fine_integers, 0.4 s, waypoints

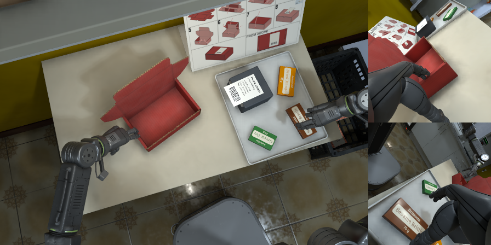R 369 -444 87, 20 0 -98, 1 100 0, 81, tips 13 -10 103, 20 89 104, 5 90 105, -9 34 55, -18 32 51. L 584 140 85, 0 -1 -100, -20 98 -1, 81, tips 13 10 103, 20 -89 104, 5 -90 105, -9 -34 55, -18 -33 50. Base. Camera 376 30 1052, 18 -10 -98, -46 -89 0
36870,-44392,8707,179,29365,-28,8060,1295,-1038,10301,1956,8895,10415,517,8977,10515,-858,3361,5547,-1790,3234,5065,58430,13993,8520,-3097,31222,-104,8060,1276,1025,10334,2011,-8930,10401,539,-8996,10547,-854,-3403,5521,-1832,-3293,4996,0,0,0

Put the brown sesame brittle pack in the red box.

37988,-44413,4207,179,29366,-27,6993,1295,-138,10401,1956,7995,10515,513,8117,10511,-789,3387,5542,-1764,3233,5047,58432,14071,8287,-3059,31327,-21,8060,1280,1034,10364,2034,-8835,10417,531,-9060,10523,-858,-3416,5513,-1731,-3302,4970,20,-27,-1
